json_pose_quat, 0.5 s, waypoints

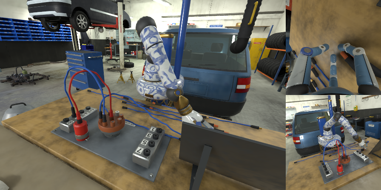R 433 393 27, 1 64 -77, -3 -77 -64, 28, tips 0 -22 147, 19 11 147, -19 11 147. Base. Camera 965 318 432, -84 -37 -39, -42 91 3
{"arm": {"position": [0.433, 0.393, 0.027], "rotation": [0.338, -0.941, 0.016, -0.001], "gripper": 0.028, "thumb": [0.000, -0.022, 0.147], "index": [0.019, 0.011, 0.147], "middle": [-0.019, 0.011, 0.147]}, "base": [0.000, 0.000, 0.000]}

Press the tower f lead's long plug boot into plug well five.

{"arm": {"position": [0.434, 0.393, 0.020], "thumb": [0.000, -0.021, 0.147], "index": [0.019, 0.011, 0.146], "middle": [-0.018, 0.012, 0.146]}}
